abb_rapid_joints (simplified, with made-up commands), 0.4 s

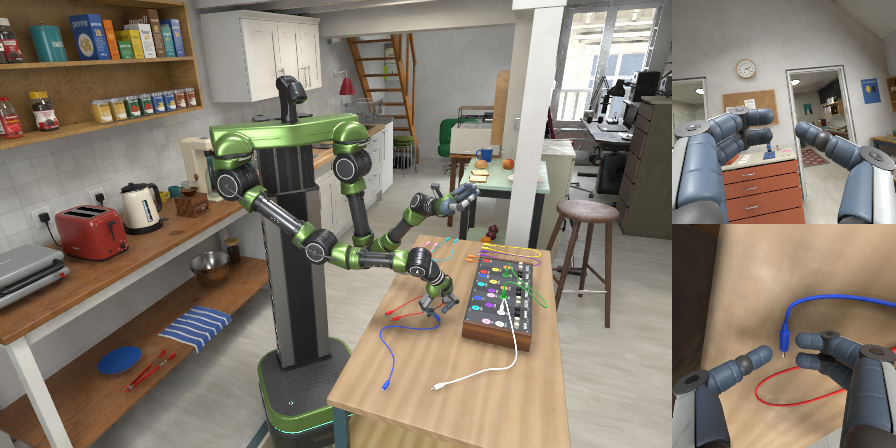R joints -49 49 46 25 -59 147, 501 361 27, -5 6 -100, -22 -97 -4, 22, tips 0 -20 130, 12 19 131, -12 19 130. L joints 39 3 141 56 -51 29, 497 480 450, 69 53 50, 69 -70 -21, 21, tips 0 20 129, 12 -18 131, -12 -18 131. Torso joints 529. Base. Camera 1491 -329 877, -87 29 -39, 34 94 -5
T_ROB_R: MoveAbsJ [-49.3,48.9,45.6,25.3,-58.9,147.4], v10, fine, tool0;
T_ROB_R: g_MoveTo 22.1;
T_ROB_R: Set_thumb [0.0,-20.1,129.9];
T_ROB_R: Set_index [11.5,19.5,130.6];
T_ROB_R: Set_middle [-11.5,18.7,130.3];
T_ROB_L: MoveAbsJ [39.4,2.8,140.7,56.4,-51.5,29.2], v10, fine, tool0;
T_ROB_L: g_MoveTo 20.7;
T_ROB_L: Set_thumb [0.0,19.6,129.2];
T_ROB_L: Set_index [11.5,-18.2,130.6];
T_ROB_L: Set_middle [-11.5,-18.4,130.9];
Set_torso [528.5];
Set_base [0.0,0.0,0.0];

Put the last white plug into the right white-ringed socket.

T_ROB_R: MoveAbsJ [-49.3,49.0,46.6,25.0,-60.1,148.0], v20, fine, tool0;
T_ROB_R: g_MoveTo 21.2;
T_ROB_R: Set_thumb [0.0,-19.6,129.9];
T_ROB_R: Set_index [11.5,18.8,130.5];
T_ROB_R: Set_middle [-11.5,18.9,130.3];
T_ROB_L: g_MoveTo 21.1;
T_ROB_L: Set_thumb [0.0,19.5,129.2];
T_ROB_L: Set_index [11.5,-18.2,130.5];
T_ROB_L: Set_middle [-11.5,-18.9,130.9];
Set_base [0.1,0.0,0.0];
